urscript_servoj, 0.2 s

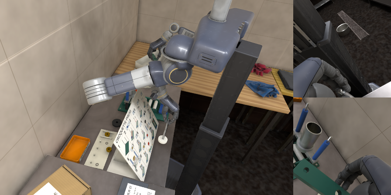R joints 89 58 -84 103 82 -71 -37, 422 -310 1078, 0 1 -100, 71 71 0, 25, tips 16 24 124, 24 64 126, 6 63 124, -10 43 56, -22 42 51. L joints 36 67 -129 127 86 -68 -67, 90 116 1014, -6 16 -99, 95 30 0, 3, tips 15 -37 124, 24 -55 125, 6 -55 126, -10 -42 56, -22 -42 51. Torso joints 756. Base. Camera -123 825 1744, 34 -69 -63, -85 -52 10
servoj([1.5531, 1.0147, -1.4718, 1.7933, 1.4256, -1.2452, -0.6496]) # right
rq_move(189) # right
set_thumb([0.016, 0.024, 0.124]) # right
set_index([0.024, 0.064, 0.126]) # right
set_middle([0.006, 0.063, 0.124]) # right
set_ring([-0.010, 0.043, 0.056]) # right
set_little([-0.022, 0.042, 0.051]) # right
servoj([0.6243, 1.1635, -2.2465, 2.2099, 1.5077, -1.1853, -1.1707]) # left
rq_move(248) # left
set_thumb([0.015, -0.037, 0.124]) # left
set_index([0.024, -0.055, 0.125]) # left
set_middle([0.006, -0.055, 0.126]) # left
set_ring([-0.010, -0.042, 0.056]) # left
set_little([-0.022, -0.042, 0.051]) # left
set_torso([0.756])
set_base([0.000, 0.000, 0.0000])

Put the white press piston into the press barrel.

servoj([1.5526, 1.0157, -1.4709, 1.7936, 1.4263, -1.2459, -0.6488]) # right
rq_move(228) # right
set_thumb([0.017, 0.043, 0.119]) # right
set_index([0.023, 0.056, 0.123]) # right
set_middle([0.006, 0.054, 0.121]) # right
set_little([-0.022, 0.042, 0.050]) # right
servoj([0.6821, 1.2161, -2.0833, 2.2414, 1.6343, -1.2211, -1.0926]) # left
rq_move(255) # left
set_thumb([0.016, -0.052, 0.119]) # left
set_index([0.022, -0.048, 0.122]) # left
set_middle([0.006, -0.047, 0.122]) # left
set_ring([-0.011, -0.042, 0.056]) # left
set_base([0.000, 0.000, 0.0001])
